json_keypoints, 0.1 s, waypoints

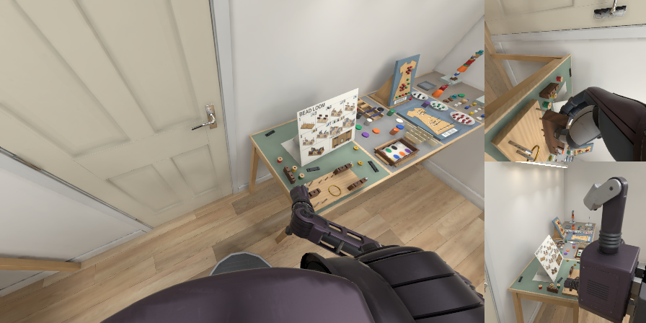R 338 -291 143, 17 -71 -68, 97 26 -3, 13, tips 12 25 104, 20 50 105, 5 51 105, -8 36 47, -19 35 43. Base. Head -8 55. Camera 122 -13 749, 57 -8 -82, -14 -99 0
{"arm": {"points": [317.2, -205.1, 224.7, 321.7, -295.0, 143.6, 353.5, -286.6, 142.7], "thumb": [11.8, 25.2, 104.1], "index": [20.1, 50.4, 105.0], "middle": [4.8, 51.1, 105.2], "ring": [-8.2, 35.9, 46.9], "little": [-18.6, 35.4, 42.7]}, "base": [0.0, 0.0, 0.000], "head": [-0.141, 0.959]}

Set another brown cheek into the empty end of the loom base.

{"arm": {"points": [312.1, -245.4, 225.5, 322.3, -333.0, 143.5, 341.6, -327.9, 142.9], "thumb": [13.2, 42.9, 98.3], "index": [18.8, 41.2, 101.5], "middle": [4.4, 42.3, 101.6], "ring": [-8.2, 36.0, 46.7], "little": [-18.3, 35.4, 42.8]}, "base": [0.3, 0.1, 0.000], "head": [-0.143, 0.958]}
